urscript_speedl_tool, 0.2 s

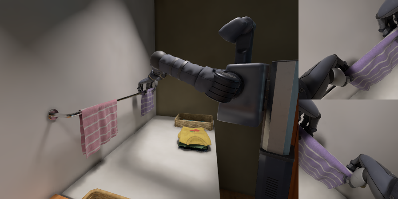R 20 159 1360, -18 98 7, -95 -19 24, 7, tips 15 33 125, 21 57 125, 4 54 126, -13 54 122, -28 56 109. L -50 159 1181, -17 98 7, 86 19 -47, 6, tips 15 -34 126, 22 -57 127, 4 -54 126, -13 -54 122, -28 -54 110. Base. Camera 492, 0 18 98, 100 3 0

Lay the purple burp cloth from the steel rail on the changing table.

speedl(in_tool([0.000, 0.000, 0.000, 0.00, 0.00, 0.00]), a=5) # right
rq_move(255) # right
set_thumb([0.000, 0.014, 0.002]) # right
set_index([0.000, -0.015, 0.001]) # right
set_middle([0.000, -0.018, 0.001]) # right
set_ring([-0.001, -0.018, 0.001]) # right
set_little([0.004, -0.016, 0.000]) # right
speedl(in_tool([0.000, 0.000, 0.000, 0.00, 0.00, 0.00]), a=5) # left
rq_move(255) # left
set_thumb([0.000, 0.000, 0.000]) # left
set_index([0.000, 0.000, 0.000]) # left
set_middle([0.000, 0.020, 0.001]) # left
set_ring([0.000, 0.018, 0.001]) # left
set_little([0.000, 0.003, 0.001]) # left
set_base([0.000, 0.000, 0.00])
